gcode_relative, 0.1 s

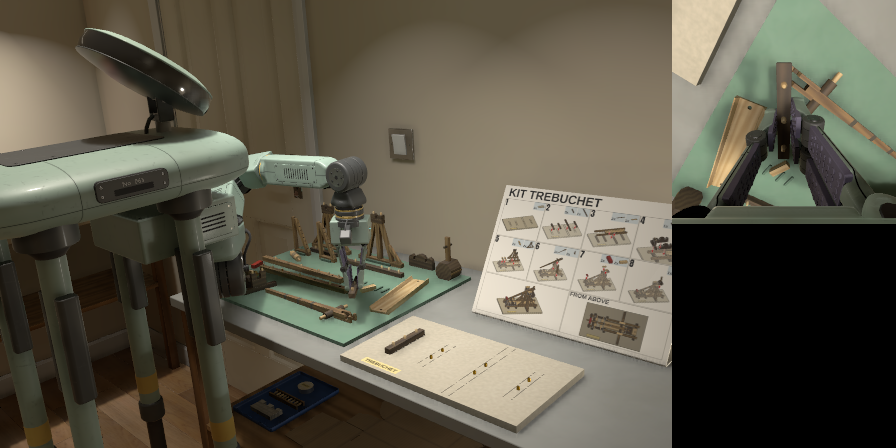R 516 -101 914, 0 1 -100, -59 81 1, 13. Base. Camera -460 -1110 1454, 65 71 -28, 71 -69 -8

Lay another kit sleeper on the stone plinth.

G91 G1 X-2.0 Y-26.8 Z-1.7 A-0.1 B-0.1 C-3.7 S0.0
